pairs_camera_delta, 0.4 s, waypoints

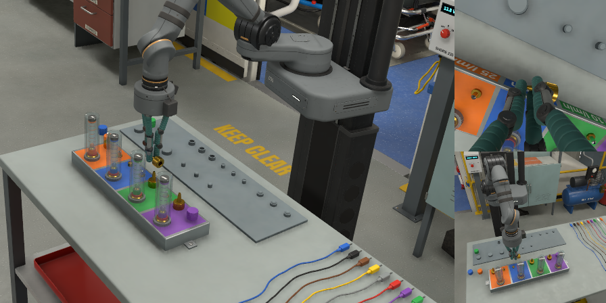R -198 8 1823, -10 86 50, 96 -5 28, 11. Base. Camera 990, 9 -86 -50

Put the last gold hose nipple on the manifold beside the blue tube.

position x=-10 y=-16 z=-13 rotation rx=+1.8 ry=-19.7 rz=+4.4 grip=-3 | base forward=+0 left=-1 turn_left=+0.0
